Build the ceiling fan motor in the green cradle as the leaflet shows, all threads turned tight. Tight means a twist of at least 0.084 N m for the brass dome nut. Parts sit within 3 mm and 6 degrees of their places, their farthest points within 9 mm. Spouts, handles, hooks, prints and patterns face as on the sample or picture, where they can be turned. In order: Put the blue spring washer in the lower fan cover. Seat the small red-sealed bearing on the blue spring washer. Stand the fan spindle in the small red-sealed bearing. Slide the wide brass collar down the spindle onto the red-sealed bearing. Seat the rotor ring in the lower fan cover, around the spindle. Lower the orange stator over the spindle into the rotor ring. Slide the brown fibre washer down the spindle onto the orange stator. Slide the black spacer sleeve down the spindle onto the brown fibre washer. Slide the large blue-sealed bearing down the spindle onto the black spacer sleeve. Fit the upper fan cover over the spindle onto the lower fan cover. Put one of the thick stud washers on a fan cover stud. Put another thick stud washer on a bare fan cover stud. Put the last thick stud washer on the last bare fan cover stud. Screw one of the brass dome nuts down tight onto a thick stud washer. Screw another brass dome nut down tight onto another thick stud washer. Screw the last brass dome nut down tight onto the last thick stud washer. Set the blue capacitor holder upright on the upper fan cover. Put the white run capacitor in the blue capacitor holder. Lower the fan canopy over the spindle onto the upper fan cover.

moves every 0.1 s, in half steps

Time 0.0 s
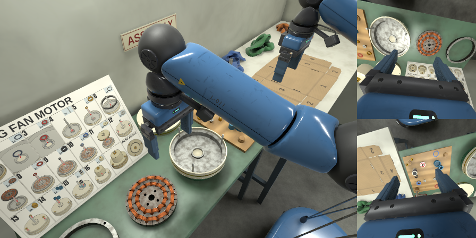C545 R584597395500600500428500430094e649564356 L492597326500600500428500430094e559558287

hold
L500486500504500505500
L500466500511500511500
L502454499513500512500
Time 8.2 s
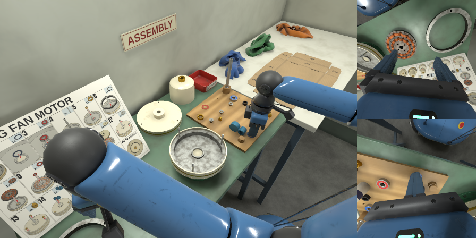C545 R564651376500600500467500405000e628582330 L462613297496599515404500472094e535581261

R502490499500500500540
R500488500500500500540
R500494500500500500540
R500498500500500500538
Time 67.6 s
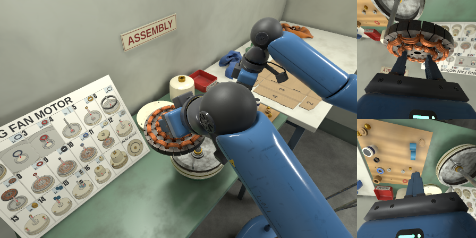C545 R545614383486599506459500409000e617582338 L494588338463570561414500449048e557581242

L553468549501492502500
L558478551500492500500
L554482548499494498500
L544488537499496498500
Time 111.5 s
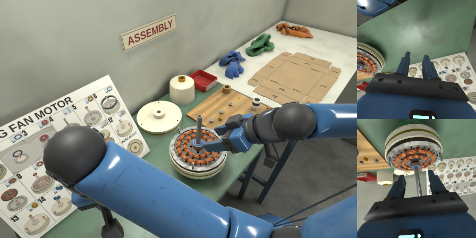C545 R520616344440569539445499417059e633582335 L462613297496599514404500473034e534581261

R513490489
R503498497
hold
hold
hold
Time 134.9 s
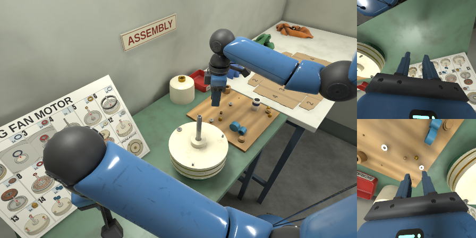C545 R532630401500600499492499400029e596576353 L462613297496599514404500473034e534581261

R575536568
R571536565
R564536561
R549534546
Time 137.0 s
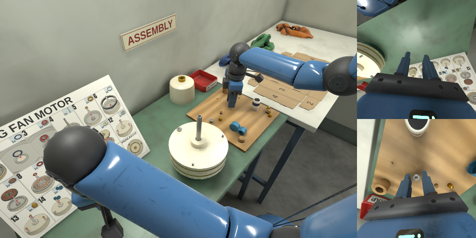C545 R551649419500600500493500400029e602576359 L462613297496599514404500473034e535581261

hold
hold
hold
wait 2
R501484497
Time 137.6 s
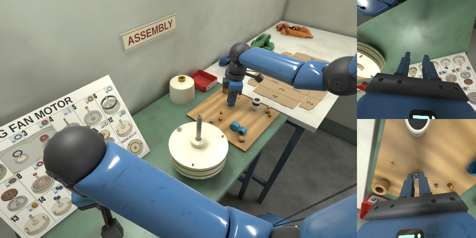C545 R551649419500600500493500400016e602576359 L462613297496599514404500473034e535581261

R499468492
R496464467501500502500
R495462442501498504500
R496462420500498504500
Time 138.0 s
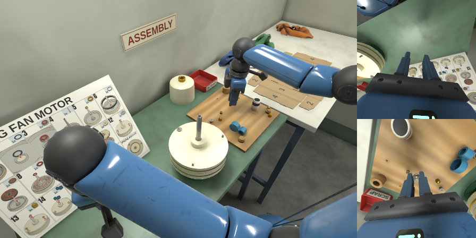C545 R550640410498600501494501400016e605578353 L462613297496599514404500473034e534581261

R491462407500498504500
R487462402500498504500
R486462405498498505500
R482462406498500505500
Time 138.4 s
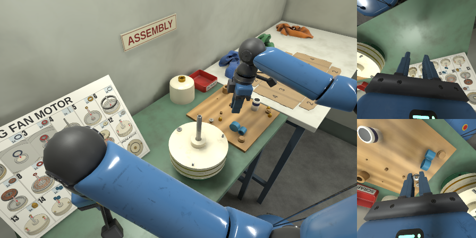C545 R547631389494600501495500400016e613581341 L462613297496599514404500473034e534581261

R476460409
R471456411499502503500
R467454412499506503500
R466456410499508503500
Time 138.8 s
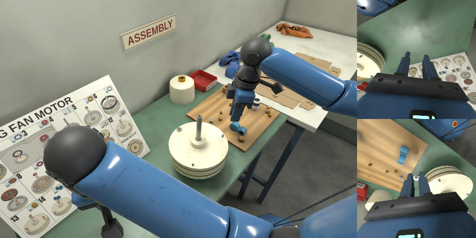C545 R542623372493600501492501400016e616582337 L462613297496599514404500473034e534581261

R466460410499508503500
R460468410499506503500
R450474414499504503500
R437482419497502499500
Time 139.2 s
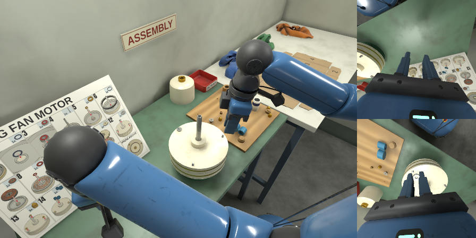C545 R533615352491600502488501401016e613582335 L462613297496599514404500473034e535581261

R427488425497498497500
R420494434498496494500
R417500439499496492500
R419508445498496490500
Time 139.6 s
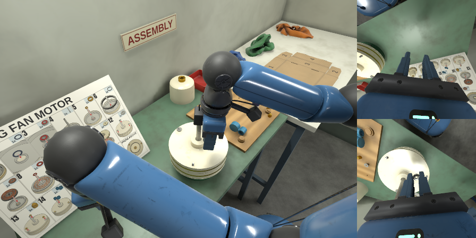C545 R516614337496600501490500401016e595578334 L462613297496599514404500473034e535581261

R429516454497496493500
R455522472499498496500
R481526488
R495516498
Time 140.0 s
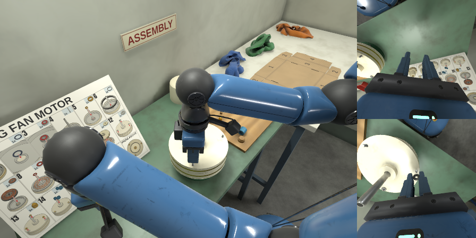C545 R506620331500600500491500400016e585574332 L462613297496599514404500473034e535581261

R500504500
hold
R500500500
hold
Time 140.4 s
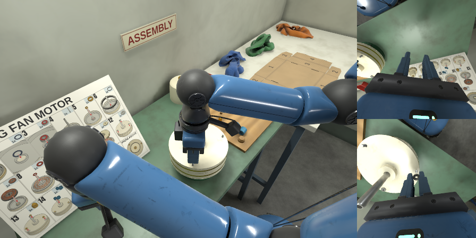C545 R506620331500600500491500400016e585574332 L462613297496599514404500473034e535581261

hold
hold
hold
R501518502499498498500
R500534500
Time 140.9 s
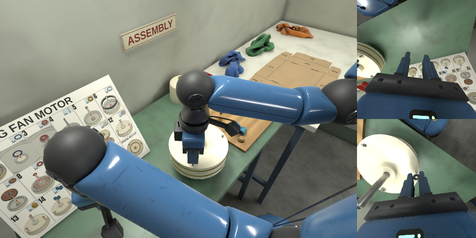C545 R506621331500600500492500400016e584573332 L462613297496599514404500473034e535581261

R500532500
R500524500
R500520500
R502518499
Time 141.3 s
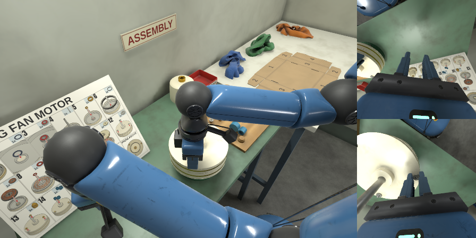C545 R506627331501600500492500400016e585574332 L462613297496599514404500473034e535581261

R500510500
hold
hold
R500500500500500500510
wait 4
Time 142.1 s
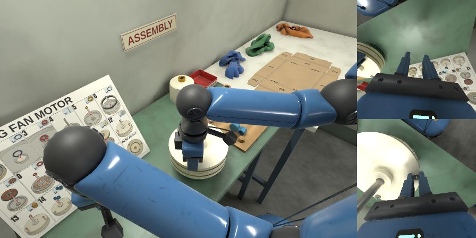C545 R505629331501600500492500400016e585574332 L462613297496599514404500473034e535581261

hold
hold
hold
R502488499
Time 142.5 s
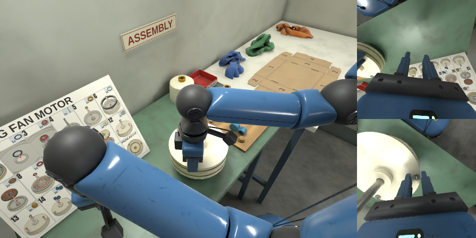C545 R506628331501600500492500400026e585574332 L462613297496599514404500473034e535581261

R504466500
R523448504500500504503
R551438511501502508500
R567448530501502508500
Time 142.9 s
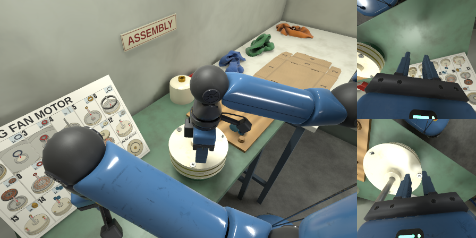C545 R513617333496600500492500400029e591576333 L462613297496599514404500473034e534581261

R567468558500502506500
R554490582
R539506598
R527514605
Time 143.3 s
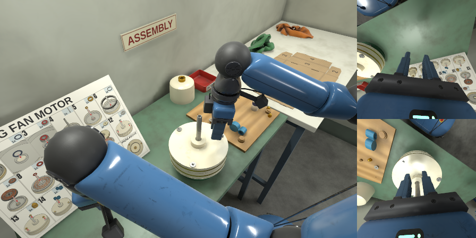C545 R524615351494600499491499400029e602580336 L462613297496599514404500473034e535581261

R521516607501500497500
R516526605
R512540600501500497500
R508552595503498497500
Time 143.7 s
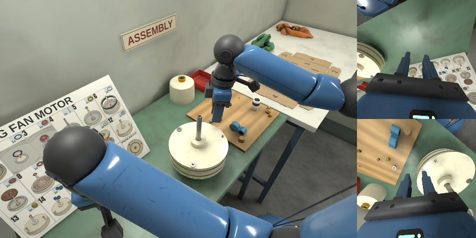C545 R527623374496600499491499400029e601579342 L462613297496599514404500473034e534581261

R505562592502498495500
R503568587
R502570578500500496500
R501560559
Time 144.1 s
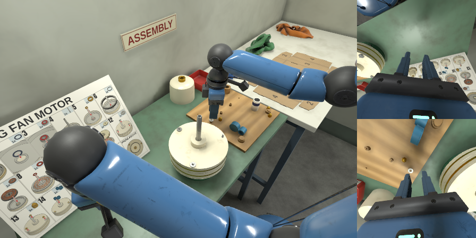C545 R527637391500600499492499400029e597577349 L462613297496599514404500473034e535581261

R500544534
R501528515502498499500
R500512504
R500502500
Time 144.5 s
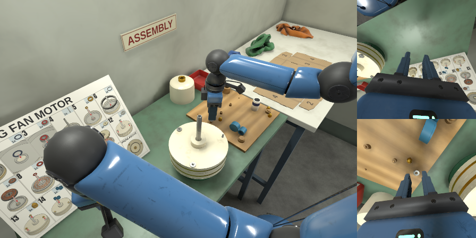C545 R527642395500600500493500400029e594575352 L462613297496599514404500473034e535581261

hold
hold
hold
R500516500
R500530500
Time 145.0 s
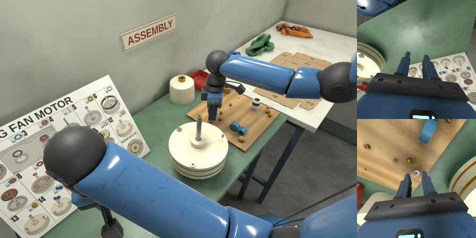C545 R528644395500600500493500400029e594575352 L462613297496599514404500473034e535581261

R500528500
R500520500
R500510500
hold
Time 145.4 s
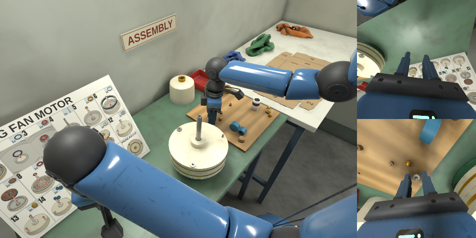C545 R528649395500600500493500400029e594575352 L462613297496599514404500473034e535581261

hold
R500500500500500500470
hold
hold
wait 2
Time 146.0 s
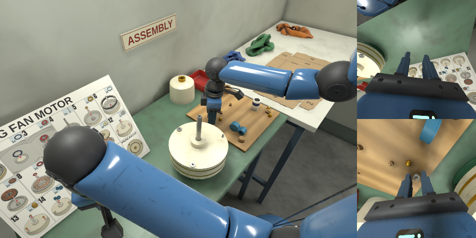C545 R527649395500600500493500400018e594575352 L462613297496599514404500473034e535581261

hold
hold
hold
R500484500
R502466495
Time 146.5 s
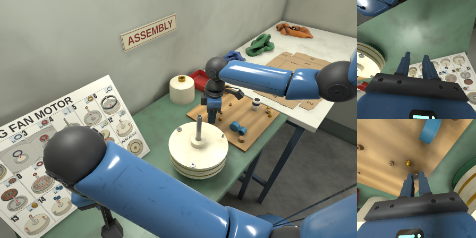C545 R527647395500600500493500400016e594575352 L462613297496599514404500473034e535581261

R507454478
R508446459
R510438443
R513436433
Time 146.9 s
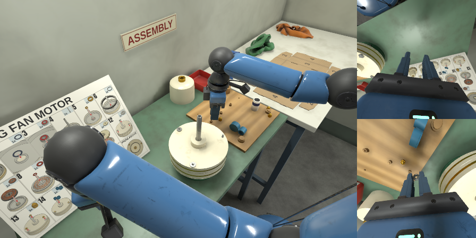C545 R529635387500600500493500400016e599578347 L462613297496599514404500473034e534581261

R511440427
R507444423
R503450418
R501458416
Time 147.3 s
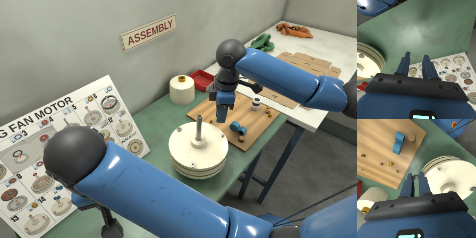C545 R531623370500600500493500400016e604580341 L462613297496599514404500473034e534581261

R500468425
R500480438
R500496461
R501510485
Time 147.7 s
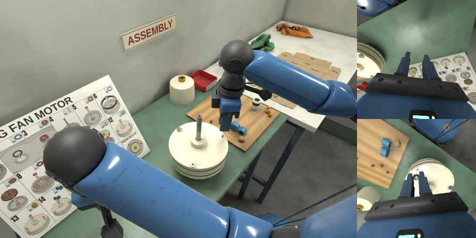C545 R531618357500600500493500400016e605580338 L462613297496599514404500473034e534581261

R499510496
hold
R500500500
hold
hold
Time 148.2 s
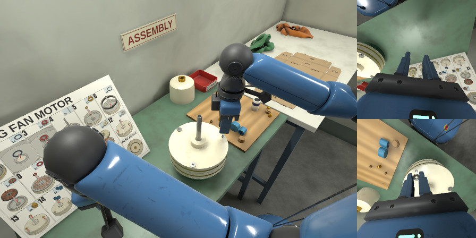C545 R531620356500600500493500400016e606580337 L462613297496599514404500473034e535581261

R502518499500502500500
R502534499
R500532500
R500524500
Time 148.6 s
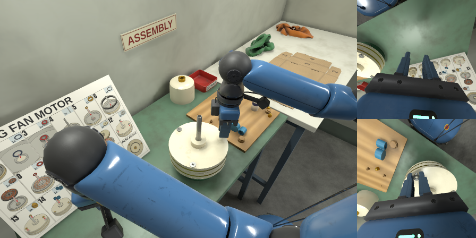C545 R531625356500600500492500400016e607581337 L462613297496599514404500473034e535581261

R500520500
R500518500
hold
R500502500
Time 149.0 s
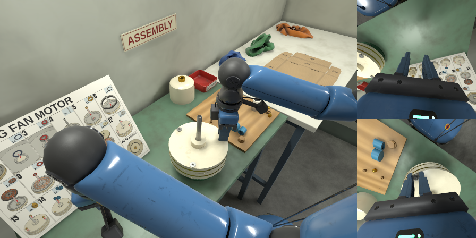C545 R531629356500600500492500400016e608581337 L462613297496599514404500473034e535581261

hold
hold
R500500500500500500510
hold
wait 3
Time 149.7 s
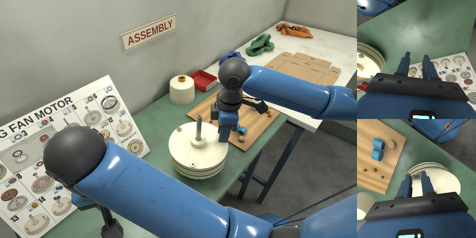C545 R531629356500600500492500400026e608581337 L462613297496599514404500473034e535581261

hold
R500492500
R503476501500498500500
R510466505500490500500
R522470509501476502500
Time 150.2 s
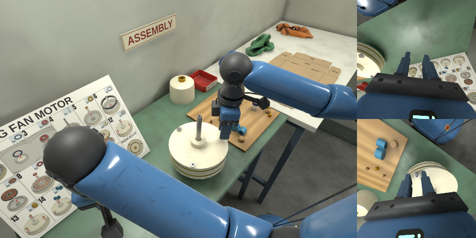C545 R532624357500600500495500400026e608581337 L462613297496599514404500473034e535581261

R533480513501466502500
R537486520500464500500
R539492524500464500500
R540498528500464500500
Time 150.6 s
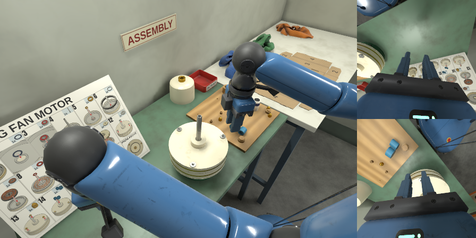C545 R539621361499600500522500402026e614582336 L462613297496599514404500473034e535581261

R544502531500462500500
R545506534501462497500
R547512540501464497500
R552516542502464499500
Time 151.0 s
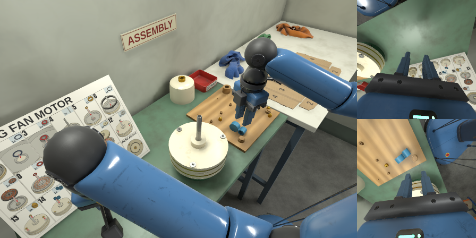C545 R549623368500600499548500413026e619582335 L462613297496599514404500473034e535581261

R554516546502464499500
R554518548501464497500
R554518548502462499500
R553518544502462499500
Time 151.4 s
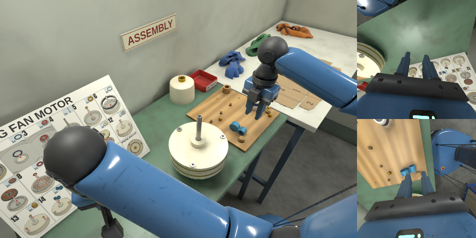C545 R561627379500600500571500429026e625582332 L462613297496599514404500473034e535581261

R550516541502464499500
R549518539500464500500
R548520537500462500500
R546524536502462499500
